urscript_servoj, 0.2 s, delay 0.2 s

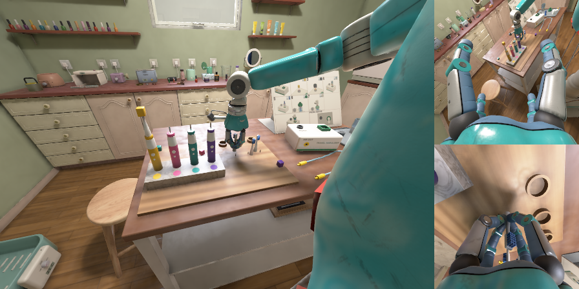R joints 26 72 -47 98 71 -72 132, 385 -455 50, -1 -1 -100, -22 -98 1, 5, tips 0 -8 123, 9 0 123, 0 10 124, -9 0 123. L joints 34 50 -1 121 -73 75 -89, 398 173 420, 14 -91 -40, -86 -31 40, 126, tips 0 73 123, 73 0 123, 0 -73 123, -73 0 123. Torso joints 535. Base. Head -49 33. Camera 135 -67 349, 55 -63 -55, -75 -66 0
servoj([0.4598, 1.2492, -0.8223, 1.7132, 1.2391, -1.2599, 2.3086]) # right
rq_move(245) # right
set_thumb([0.000, -0.008, 0.123]) # right
set_index([0.009, 0.000, 0.123]) # right
set_middle([0.000, 0.010, 0.124]) # right
set_ring([-0.009, 0.000, 0.123]) # right
servoj([0.5853, 0.8671, -0.0248, 2.1057, -1.2689, 1.3020, -1.5563]) # left
rq_move(0) # left
set_thumb([0.000, 0.073, 0.123]) # left
set_index([0.073, 0.000, 0.123]) # left
set_middle([0.000, -0.073, 0.123]) # left
set_ring([-0.073, 0.000, 0.123]) # left
set_torso([0.535])
set_base([0.000, 0.000, 0.0000])
set_head([-0.8538, 0.5770])

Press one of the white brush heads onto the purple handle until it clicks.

servoj([0.5052, 1.3032, -0.8447, 1.7640, 1.2863, -1.2737, 2.1018]) # right
rq_move(255) # right
set_thumb([0.000, 0.006, 0.114]) # right
set_index([-0.011, 0.000, 0.109]) # right
set_middle([0.000, -0.013, 0.108]) # right
set_ring([0.012, 0.000, 0.109]) # right
set_base([0.000, 0.000, -0.0004])
set_head([-0.8510, 0.5759])
